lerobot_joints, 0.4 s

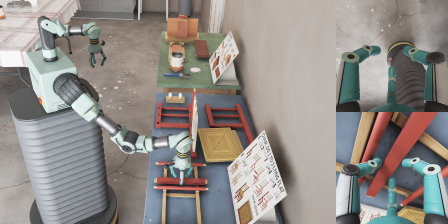R joints 34 20 43 75 48 -146 -48, 428 -563 42, 0 0 -100, 54 84 0, 47, tips 0 -32 147, 27 16 146, -27 16 146. L joints 90 77 -86 110 -127 115 -35, 402 440 254, 0 0 -100, 86 -50 0, 53, tips 0 34 147, 30 -17 146, -30 -17 146. Torso joints 365. Base. Camera -293 -1542 1244, 45 70 -56, 85 -53 2
{"right_j1.pos": 34.0, "right_j2.pos": 20.1, "right_j3.pos": 42.8, "right_j4.pos": 74.7, "right_j5.pos": 48.3, "right_j6.pos": -146.2, "right_j7.pos": -47.9, "right_grip.pos": 33, "right_thumb_x.pos": 0.0, "right_thumb_y.pos": -31.6, "right_thumb_z.pos": 147.0, "right_index_x.pos": 27.0, "right_index_y.pos": 16.0, "right_index_z.pos": 146.2, "right_middle_x.pos": -26.9, "right_middle_y.pos": 16.1, "right_middle_z.pos": 146.2, "left_j1.pos": 90.1, "left_j2.pos": 77.1, "left_j3.pos": -85.8, "left_j4.pos": 110.5, "left_j5.pos": -127.0, "left_j6.pos": 115.4, "left_j7.pos": -35.2, "left_grip.pos": 37, "left_thumb_x.pos": 0.0, "left_thumb_y.pos": 34.5, "left_thumb_z.pos": 146.6, "left_index_x.pos": 29.8, "left_index_y.pos": -16.9, "left_index_z.pos": 146.1, "left_middle_x.pos": -29.8, "left_middle_y.pos": -16.9, "left_middle_z.pos": 146.1, "t1.pos": 364.8, "forward.pos": 0.0, "left.pos": 0.0, "turn_left.pos": 0.0}

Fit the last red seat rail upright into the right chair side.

{"right_j1.pos": 32.3, "right_j2.pos": 20.9, "right_j3.pos": 41.1, "right_j4.pos": 73.2, "right_j5.pos": 48.1, "right_j6.pos": -142.0, "right_j7.pos": -49.0, "right_grip.pos": 33, "right_thumb_x.pos": 0.0, "right_thumb_y.pos": -31.6, "right_thumb_z.pos": 147.0, "right_index_x.pos": 27.2, "right_index_y.pos": 16.0, "right_index_z.pos": 146.2, "right_middle_x.pos": -27.1, "right_middle_y.pos": 16.1, "right_middle_z.pos": 146.3, "left_j1.pos": 90.1, "left_j2.pos": 77.1, "left_j3.pos": -85.8, "left_j4.pos": 110.4, "left_j5.pos": -127.0, "left_j6.pos": 115.4, "left_j7.pos": -35.2, "left_grip.pos": 37, "left_thumb_x.pos": 0.0, "left_thumb_y.pos": 34.7, "left_thumb_z.pos": 146.7, "left_index_x.pos": 30.2, "left_index_y.pos": -17.0, "left_index_z.pos": 146.2, "left_middle_x.pos": -30.2, "left_middle_y.pos": -17.0, "left_middle_z.pos": 146.2, "t1.pos": 364.9, "forward.pos": 0.0, "left.pos": 0.0, "turn_left.pos": 0.0}
